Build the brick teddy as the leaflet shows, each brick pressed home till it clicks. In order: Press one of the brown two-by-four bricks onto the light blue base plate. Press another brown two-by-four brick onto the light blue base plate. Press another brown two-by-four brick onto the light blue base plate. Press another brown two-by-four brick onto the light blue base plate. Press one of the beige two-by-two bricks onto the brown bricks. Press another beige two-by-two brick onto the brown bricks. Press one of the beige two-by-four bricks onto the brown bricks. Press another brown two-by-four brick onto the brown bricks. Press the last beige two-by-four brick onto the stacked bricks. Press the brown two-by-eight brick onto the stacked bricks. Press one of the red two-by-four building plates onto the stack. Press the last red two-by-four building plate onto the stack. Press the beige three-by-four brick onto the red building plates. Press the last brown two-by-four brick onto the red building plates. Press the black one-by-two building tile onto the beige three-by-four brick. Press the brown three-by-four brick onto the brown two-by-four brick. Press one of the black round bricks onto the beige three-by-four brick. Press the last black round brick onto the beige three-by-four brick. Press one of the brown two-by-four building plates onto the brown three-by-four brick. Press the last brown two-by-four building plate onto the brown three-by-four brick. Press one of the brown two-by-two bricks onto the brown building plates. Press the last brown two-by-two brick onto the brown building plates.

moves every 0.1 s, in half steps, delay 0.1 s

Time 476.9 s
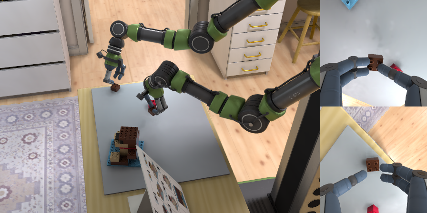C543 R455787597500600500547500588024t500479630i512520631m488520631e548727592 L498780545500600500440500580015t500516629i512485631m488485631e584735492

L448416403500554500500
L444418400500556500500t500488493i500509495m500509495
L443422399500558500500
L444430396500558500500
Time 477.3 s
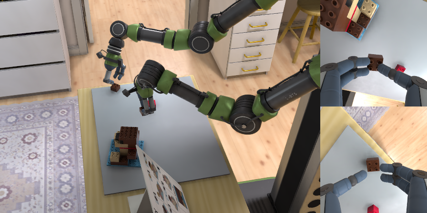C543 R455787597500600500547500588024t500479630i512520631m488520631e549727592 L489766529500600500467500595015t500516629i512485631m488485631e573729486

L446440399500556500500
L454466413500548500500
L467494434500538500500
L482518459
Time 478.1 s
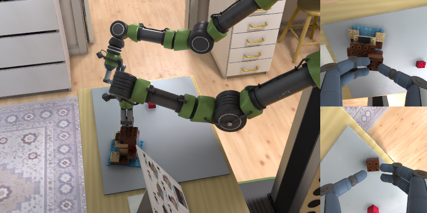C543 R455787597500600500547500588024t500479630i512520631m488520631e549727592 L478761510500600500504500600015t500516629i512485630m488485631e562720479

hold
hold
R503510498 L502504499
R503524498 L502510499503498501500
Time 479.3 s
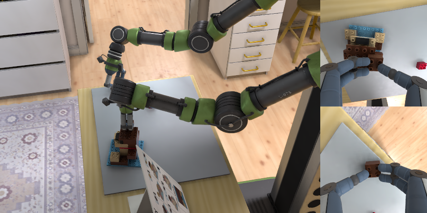C543 R455793596500600500548500588018t500482631i512517632m488517632e548726593 L478765510500600504504496600015t500516629i512485630m488485630e562720478

Rt500505496
Rt500507496i500496497m500495497
Ri500496498m500496498
Rt500506497
Ri500495498m500495498
Rt500507497
Rm500494498 L502500499t500494496i500505498m500505498
Rt500508496i500494497m500494497 L502498499t500499500i500501500m500501500
L502494499t500502500i500498500m500498500
L502492499t500503500i500497500m500497500
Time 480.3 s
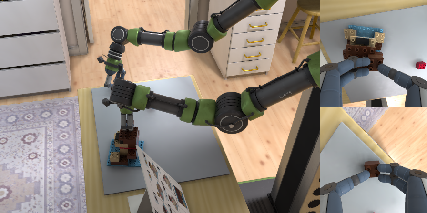C543 R456794596500600500548500588015t500484629i512516631m488516631e548726593 L478765510500600505504495600015t500517629i512485630m488485630e562721478

Rt500509495i500493497m500492497 L502486499t500504500i500496500m500496500
Rt500510494i500492496m500492496 L503480498
L502480492496500500500m500498500
Rt500511494m500491496 L503486482488500500500i500499500
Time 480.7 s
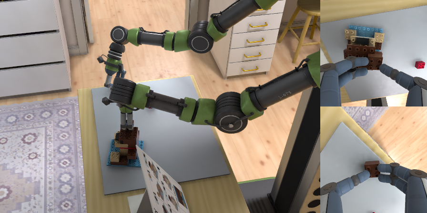C543 R455794596500600500548500588015t500484629i512516631m488516631e548726592 L478763510500600504504496600022t500521629i512481630m488481630e562720478

Ri500491496 L502492473482500501500
Rt500512493m500490495 L502496468479500501500
L501498471481500500500
L503502477486500499500
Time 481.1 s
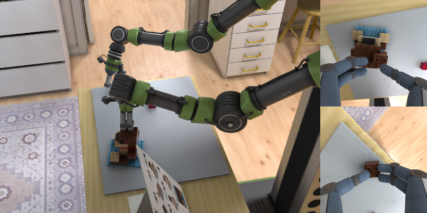C543 R455794596500600500548500588015t500484629i512516631m488516631e548726592 L477762505500600495504505600023t500521629i512481630m488480630e562720479

L502504485
L502506492
L502512496498500501500
L502520499
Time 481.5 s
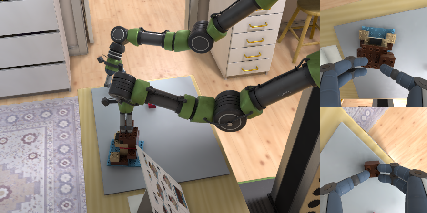C543 R455794596500600500548500588015t500484629i512516631m488516631e548726592 L477763503500600490504510599023t500521629i512481630m488480630e561720479

L504522500
Lt500501501
Rt500511494m500491496 L503508498
Rt500509495i500493497m500493496 L504492495t500504503
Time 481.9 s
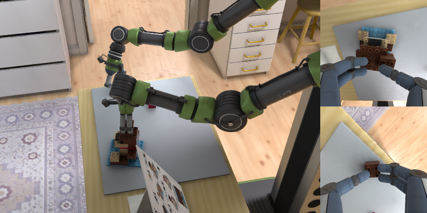C543 R456794597500600500548500588015t500484629i512516631m488516631e548726593 L477764503499600490504510599021t500518627i512481630m488480630e562720479

L504480495t500504504
Rt500510494i500492496m500492496 L502468496t500504504
Rt500511494i500491496m500491496 L503468498
Rt500512493i500490495m500490495 Lt500499499
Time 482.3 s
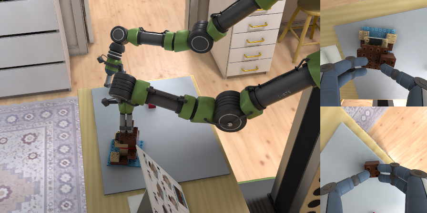C543 R455794596500600500548500588015t500484629i512516631m488516631e548726592 L477761503500599490504510599025t500522631i512481630m488480630e561719479

hold
hold
Rt500511494i500491496m500491496
Rt500509496i500493497m500492497 L502498499
R502496499t500509495 L503496498
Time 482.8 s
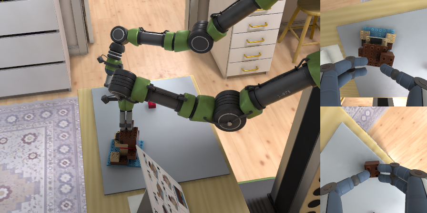C543 R455794596500600500548500588015t500484629i512516631m488516631e548726592 L477760503500599490504510599023t500521629i512481630m488480630e561719479

R502480499t500510494i500492496m500492496 L506482494500498500500
R502460496t500509495i500493497 L513468487501492502500
R506432482500498500500 L534454468503478501500
R511416461500494500500 L556448445504464502500
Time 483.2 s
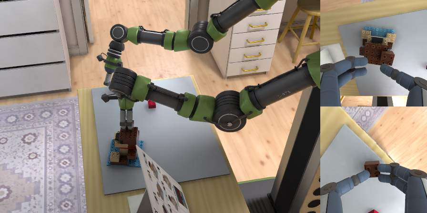C543 R455789596500600500547500588015t500484629i512516631m488516631e549727592 L479756501499600490500510600023t500521629i512481630m488480630e562721478

R518414429500490500500 L576454424505450501500
R524422401502488499500t500510495 L586464415507442503500
R527434383502486499500t500511494i500492496m500491496 L594476408508438502500
R528444376500486500500t500510494m500492496 L596486407508436502500
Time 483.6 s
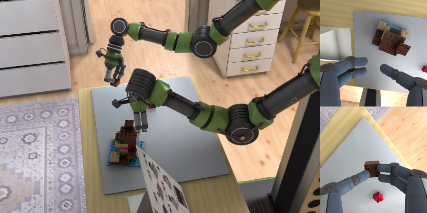C543 R458776582500600500542500591015t500484629i512516631m488516631e551730586 L492749488500600494470506595023t500521629i512481630m488480630e574732472

R528448373500484500500t500509495i500493497 L594496408507436500500
R528452373499484498500 L590504413505438501500
R530452372499484498500 L579512422505446501500
R527454371499484498500 L566518435504454502500
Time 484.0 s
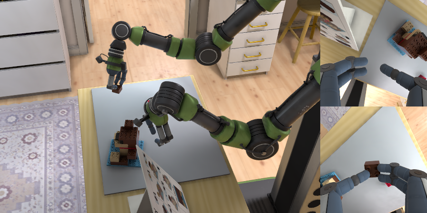C543 R463768561500600500534500594015t500484629i512516631m488516631e553732578 L506749474500600498438501579023t500521629i512481630m488480630e589741466

R529456370500484500500 L548522455503468501500
R529458370500484500500 L532522471500480500500
R529460370498484501500 L517516485500490500500
R529462370497484499500
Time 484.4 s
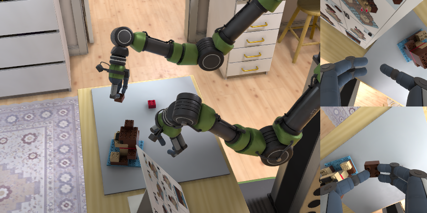C543 R467761539500600501525499597015t500484629i512516631m488516631e553731569 L513753468500600500427500569023t500521629i512481630m488480630e597744465

R528464369497484499500
R528466369500484500500
R530468367500484500500
R530470367500484500500
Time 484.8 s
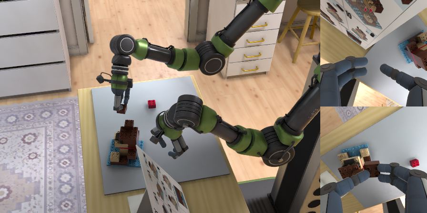C543 R472755517500600501516499599015t500484629i512516631m488516631e552729559 L513753467500600500427500568023t500521629i512481630m488480630e598745465

R529476370500484500500
R527488378498484501500
R522516409498488501500
R514542445
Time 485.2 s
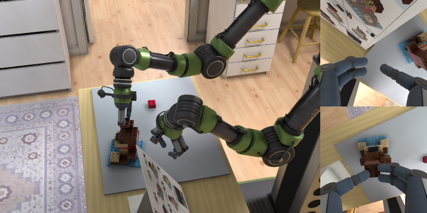C543 R476753497500600501507499600015t500484629i512516631m488516631e551725550 L513753467500600500427500568023t500521629i512481630m488480630e598745465

R508552479
R504546495
R503528501
hold
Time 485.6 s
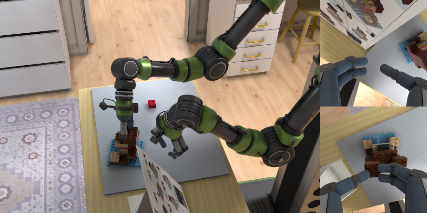C543 R476761494500600500506500600015t500484629i512516631m488516631e553726549 L513753467500600500427500568023t500521629i512481630m488480630e598745465

hold
hold
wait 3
R500498504 L500500504
hold
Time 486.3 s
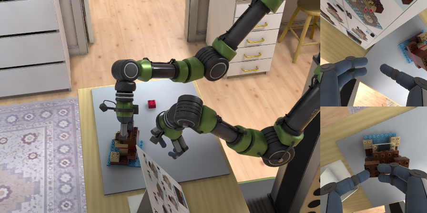C543 R476761494500600500506500600015t500484629i512516631m488516631e553726550 L513753467500600500427500568023t500521629i512481630m488480630e598745465

hold
R502500503
L504498502
hold
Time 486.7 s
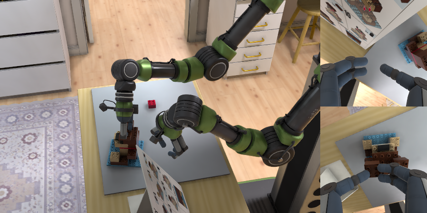C543 R476762494500600500506500600015t500484629i512516631m488516631e553726550 L513753468500600500427500568023t500521629i512481630m488480630e598745465

hold
R504500502497498499500
R505504501
R507506503497498499500
